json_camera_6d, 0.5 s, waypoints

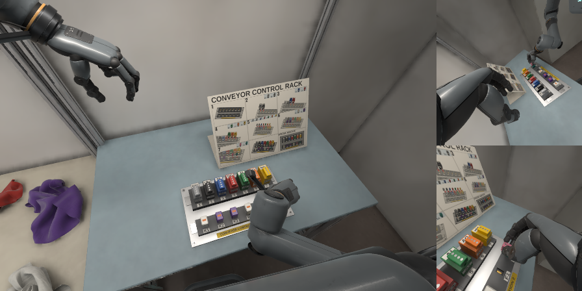R 179 148 645, -13 29 95, 93 -31 22, 7, tips 17 35 123, 25 60 124, 6 58 125, -14 42 56. L -226 -112 432, -1 62 78, -97 18 -15, 44, tips 17 -17 123, 26 -77 124, 6 -77 125, -13 -40 67. Base. Camera 1598, 0 -62 -79
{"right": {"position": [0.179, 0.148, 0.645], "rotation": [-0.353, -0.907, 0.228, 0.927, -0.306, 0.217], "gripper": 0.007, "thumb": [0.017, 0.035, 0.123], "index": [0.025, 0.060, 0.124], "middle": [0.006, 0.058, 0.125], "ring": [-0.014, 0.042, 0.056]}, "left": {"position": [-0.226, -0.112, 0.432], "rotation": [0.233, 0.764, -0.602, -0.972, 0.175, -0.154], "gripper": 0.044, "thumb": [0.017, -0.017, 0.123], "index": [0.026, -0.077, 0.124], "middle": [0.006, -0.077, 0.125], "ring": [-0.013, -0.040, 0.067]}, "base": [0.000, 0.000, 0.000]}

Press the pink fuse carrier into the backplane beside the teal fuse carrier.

{"right": {"position": [0.156, 0.193, 0.671], "rotation": [-0.247, -0.935, 0.255, 0.965, -0.213, 0.152], "gripper": 0.000, "thumb": [0.023, 0.074, 0.101], "index": [0.023, 0.038, 0.114], "middle": [0.006, 0.035, 0.111], "ring": [-0.013, 0.042, 0.057]}, "left": {"position": [-0.226, -0.112, 0.432], "rotation": [0.233, 0.765, -0.601, -0.972, 0.176, -0.153], "gripper": 0.044, "thumb": [0.017, -0.017, 0.123], "index": [0.026, -0.077, 0.124], "middle": [0.006, -0.077, 0.125], "ring": [-0.013, -0.040, 0.067]}, "base": [0.000, 0.000, 0.000]}
